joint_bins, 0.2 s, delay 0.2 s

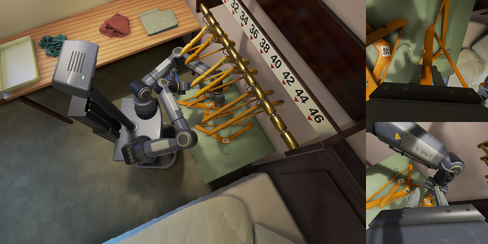R joints -18 71 81 103 56 -99 31, 405 199 1051, 81 29 -51, 59 -35 73, 38. L joints 42 71 86 85 110 -76 62, 563 134 896, 13 -48 -87, 33 -81 49, 26. Torso joints 451. Base. Camera 391 -331 1966, -5 32 -95, 100 3 -4

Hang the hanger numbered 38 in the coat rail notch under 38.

132 125 121 132 133 130 106 88 128 128 128 128 128 128 128 0 128 128 128 128
